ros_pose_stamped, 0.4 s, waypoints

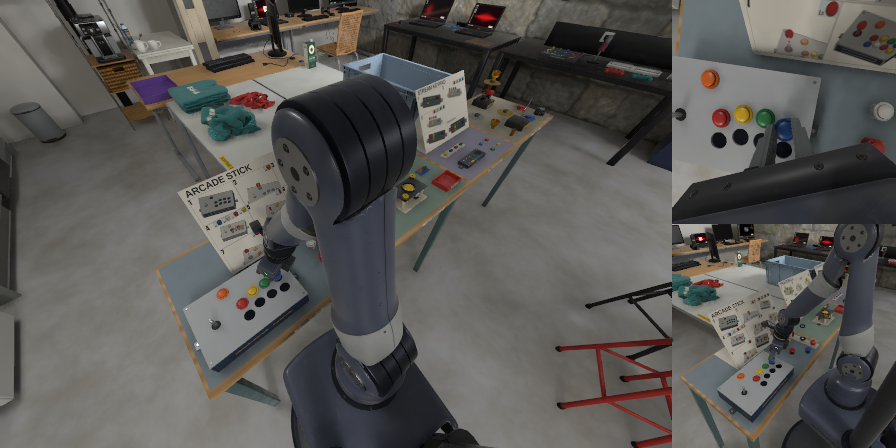R 392 93 100, 26 19 -95, 59 -81 0, 23. Camera 7 114 711, 55 -33 -77, -51 -86 0
pose: {position: {x: 0.3919, y: 0.0934, z: 0.1000}, orientation: {x: -0.938, y: -0.305, z: -0.154, w: 0.051}}
gripper: {position: 0.0230}

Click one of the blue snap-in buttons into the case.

pose: {position: {x: 0.3917, y: 0.0928, z: 0.0922}, orientation: {x: -0.939, y: -0.305, z: -0.154, w: 0.051}}
gripper: {position: 0.0153}
